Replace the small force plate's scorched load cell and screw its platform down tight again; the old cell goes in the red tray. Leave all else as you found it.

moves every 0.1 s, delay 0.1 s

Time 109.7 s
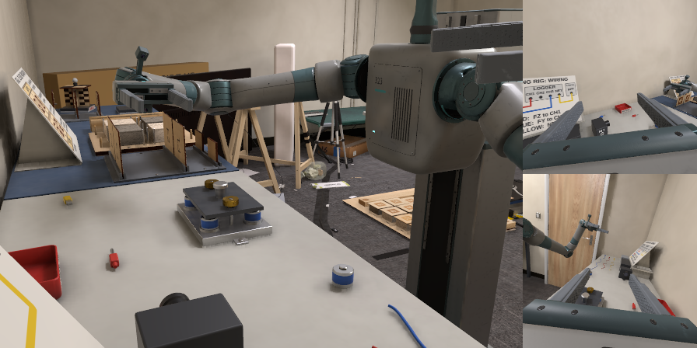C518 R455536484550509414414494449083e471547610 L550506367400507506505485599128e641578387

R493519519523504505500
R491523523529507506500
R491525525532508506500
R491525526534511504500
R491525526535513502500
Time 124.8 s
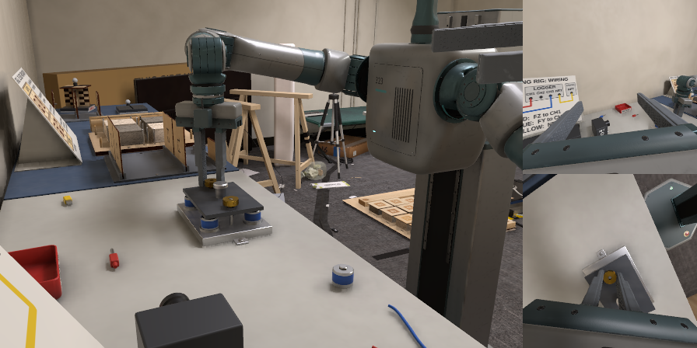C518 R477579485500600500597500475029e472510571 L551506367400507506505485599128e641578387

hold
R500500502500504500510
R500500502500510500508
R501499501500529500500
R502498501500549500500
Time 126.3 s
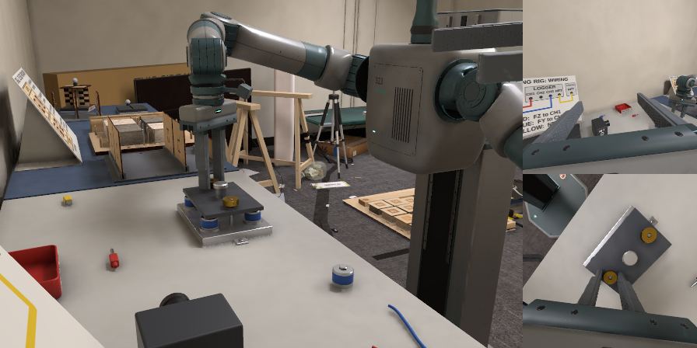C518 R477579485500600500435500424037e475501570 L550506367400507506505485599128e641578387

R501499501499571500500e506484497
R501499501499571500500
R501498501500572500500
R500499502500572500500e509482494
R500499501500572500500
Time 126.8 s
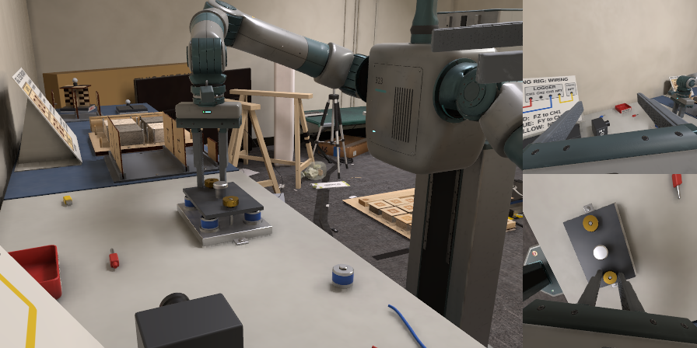C518 R477579485500600500402500517037e477494569 L550506367400507506505485599128e641578387

R500499501500572500500
R501499501500572500500
R501499501500571500500e512480492
R500499502500571500500
R500498501500571500500
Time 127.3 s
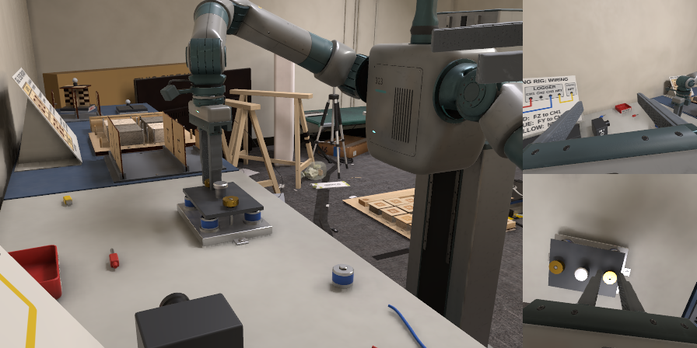C518 R477579485500600500466500594037e481486567 L550506367400507506505485599128e641578387

R501498501500572500500
R501499501500572500500
R500499501500572500500
R500499501500567500500e519478485
R500499502500545500500
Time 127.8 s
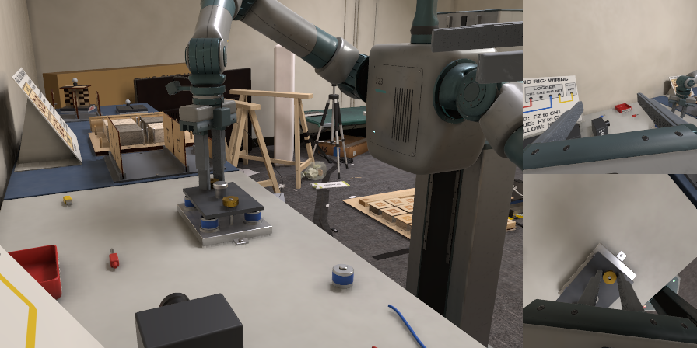C518 R477579485500600500564500577037e488477563 L550506367400507506505485599128e641578387

R501498502500517501483
R501499502500482500500
R500499501500454500500
R501499502500437500500
R501499502500430500500
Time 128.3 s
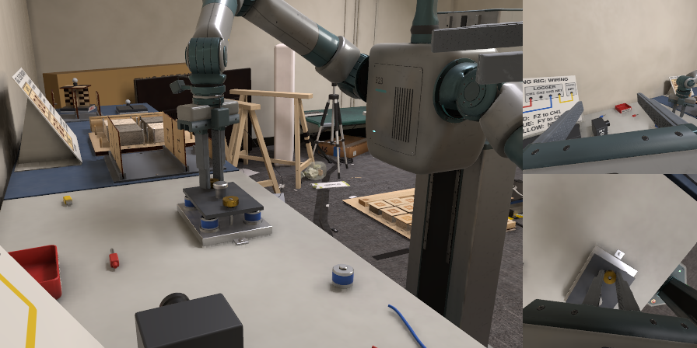C518 R477579485500600500561500579027e489474561 L550506367400507506505485599128e641578387

R501499502500429500500
R501499502500429500500
R501499502500428500504
R500499502500428500500e487523506
R500499502500428500500
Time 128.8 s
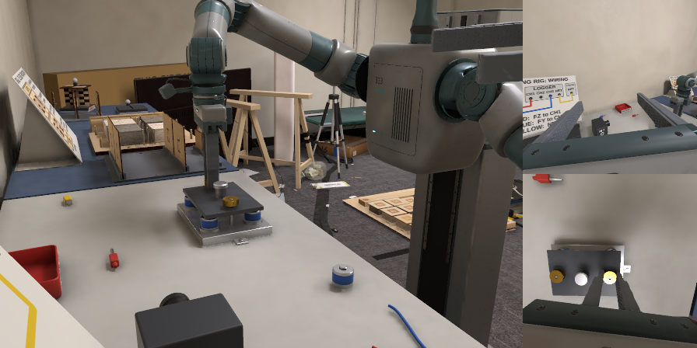C518 R477579485500600500463500593027e482484566 L550506367400507506505485599128e641578387

R501499502500429500500
R501499502500429500500
R501499502500428500500e492519501
R501499502500428500500
R501499502500428500500
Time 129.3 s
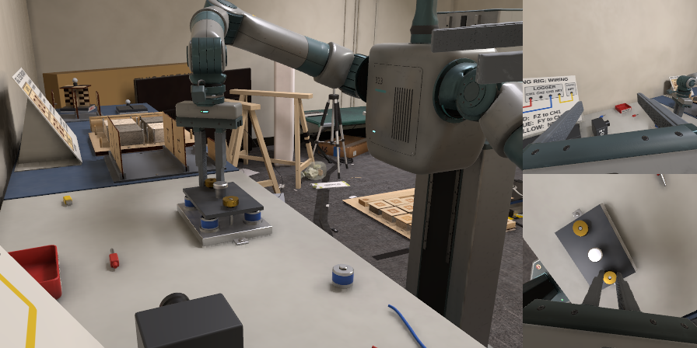C518 R477579485500600500401500515027e478493569 L550506367400507506505485599128e641578387

R501499502500429500500
R501499502500428500500e494517500
R501499502500428500500
R501499502500428500500
R501499502500428500500
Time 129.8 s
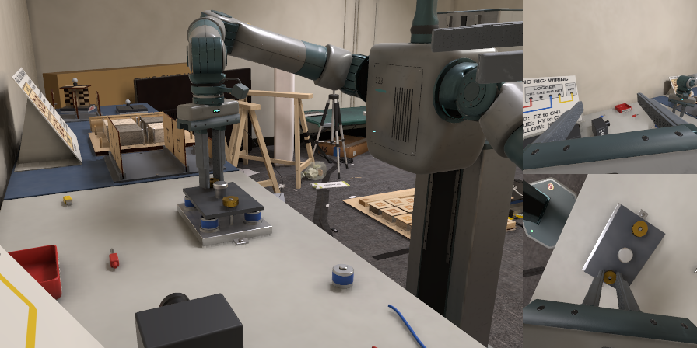C518 R477579485500600500437500422027e475499570 L550506367400507506505485599128e641578387

R501499502500428500500e497513498
R501499502500429500500
R501499502500429500500
R501499502500428500500
R501499502500428500500
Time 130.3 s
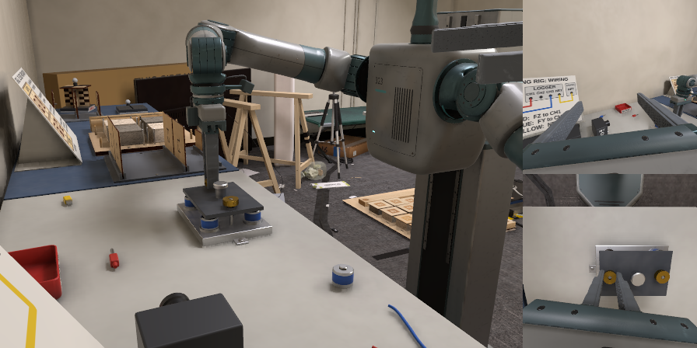C518 R477579485500600500536500407027e473505571 L550506367400507506505485599128e641578387

R501499502500428500500e498511498
R501499502500432500500
R501499502500452500500
R501499502500474500500
hold
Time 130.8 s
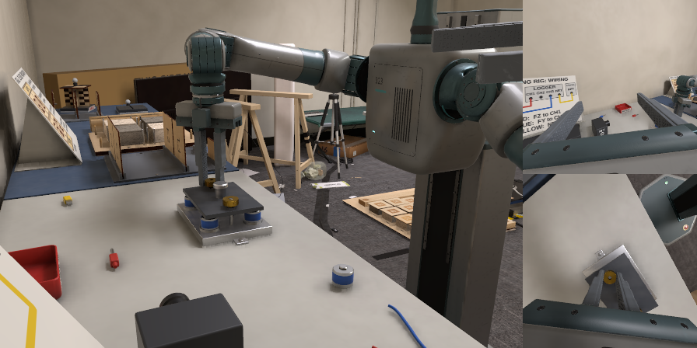C518 R477578485500600500596500470027e472510571 L550506367400507506505485599128e641578387

hold
hold
hold
R501499502500503500510
R501499502500509500500
R501499502500529500500
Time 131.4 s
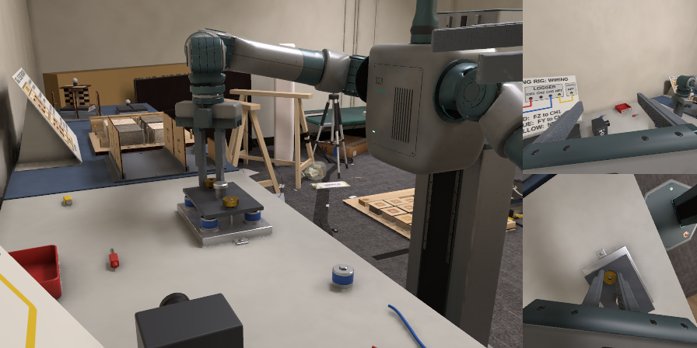C518 R477578485500600500597500475027e472510571 L550506367400507506505485599128e641578387

R500499501500549500500
R500499501500563500500e503489497
R500499501500569500500
R501499501500571500500
R501499501500572500500
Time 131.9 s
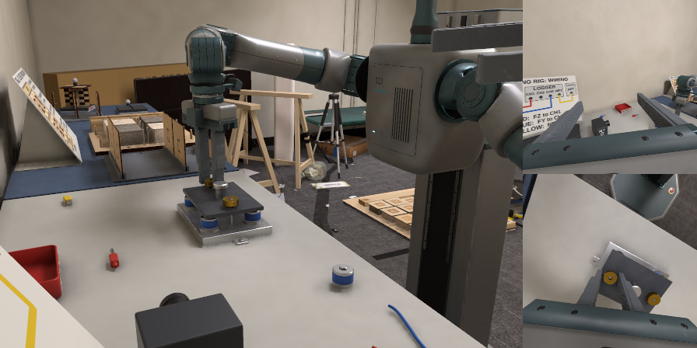C518 R477578485500600500561500421037e473507571 L550506367400507506505485599128e641578387

R501499501500572500500
R501499501500572500500e504487498
R501499501500571500500
R500499501500571500500
R500499501499571500500e505486497
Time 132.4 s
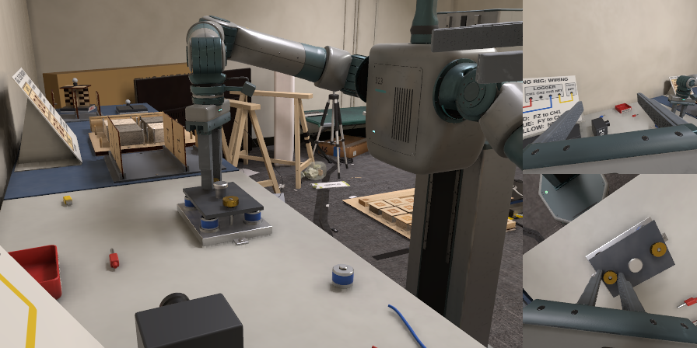C518 R477578485500600500462500407037e474502570 L550506367400507506505485599128e641578387

R500499501499572500500
R501499501500572500500
R501499501500572500500
R501499501500572500500e507484495
R500499502500572500500
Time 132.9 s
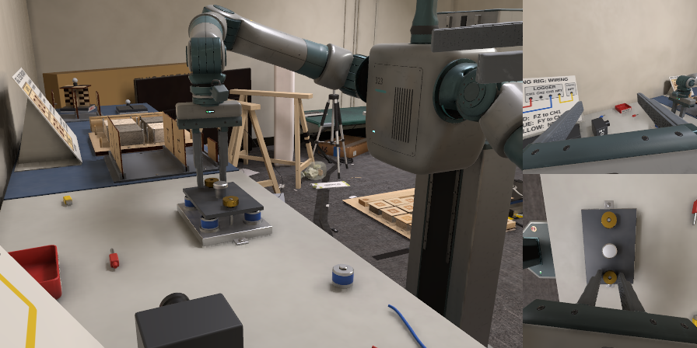C518 R477579485500600500401500486037e477496569 L550506367400507506505485599128e641578387

R500498502500571500500
R501499502500571500500e510481494
R501499501500571500500
R501499501500572500500
R500498501500572501500
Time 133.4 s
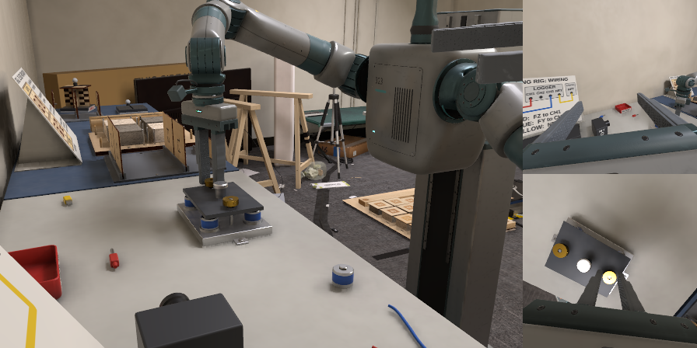C518 R477579485501600500438500578037e480488567 L550506367400507506505485599128e641578387

R500498501500572501500
R501499501500571500500e515478488
R501499501500571500500
R500499502500571500500
R500499502500567500500
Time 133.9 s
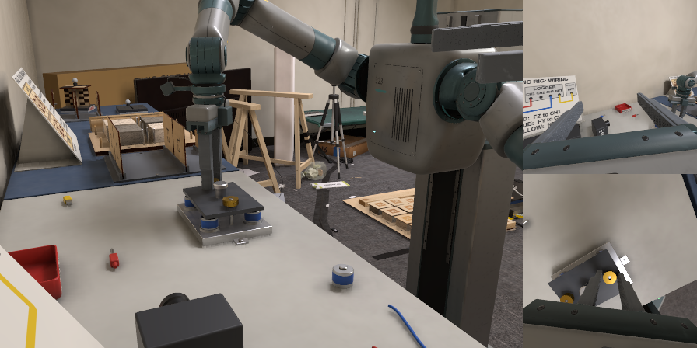C518 R477579485500600500537500593037e486479564 L550506367400507506505485599128e641578387

R500499502500546500500
R500498501500518500483
R501499501500482500500
R501499501500454500500
R501499501500437500500
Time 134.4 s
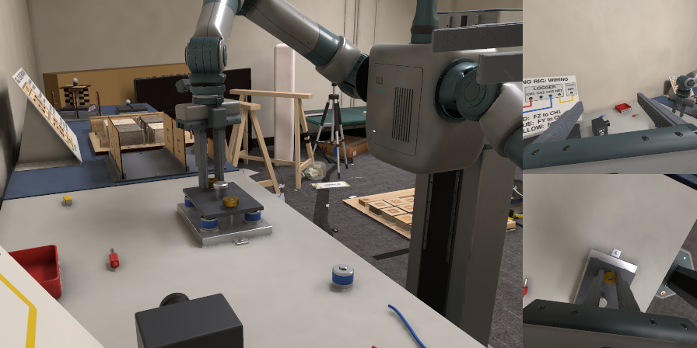C518 R477579485500600500578500562027e490474561 L550506367400507506505485599128e641578387

R501499501500430500500
R501499502500429500504
R501499502500428500500e486523507
R501499502500428500500
R501499502500428500500
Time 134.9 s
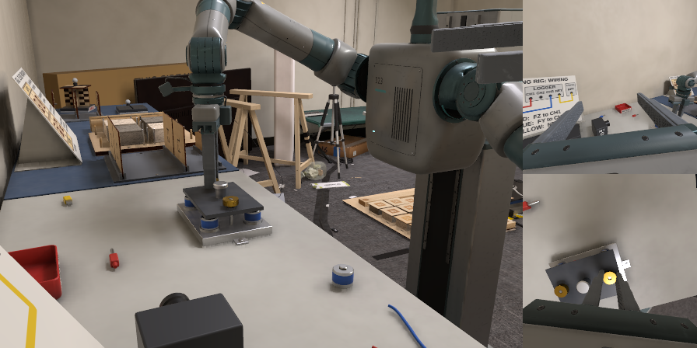C518 R477579485500600500493500600027e483483566 L550506367400507506505485599128e641578387

R501499502500429500500
R501499502500429500500e489522504
R501499502500428500500
R501499502500428500500
R501499502500428500500e493518501
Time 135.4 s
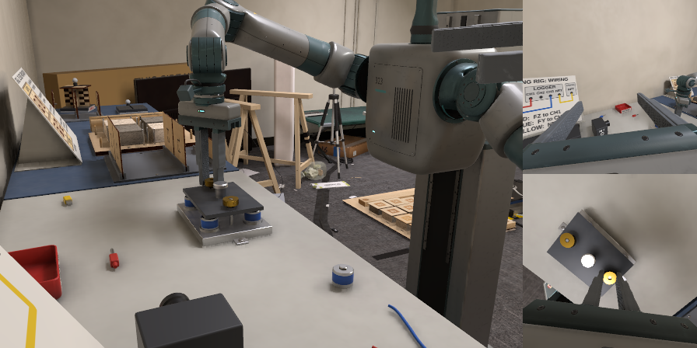C518 R477578485500600500410500544027e478492569 L550506367400507506505485599128e641578387

R501499502500428500500
R501499502500428500500
R500499502500429500500
R500499502500429500500e495516499
R500499502500428500500
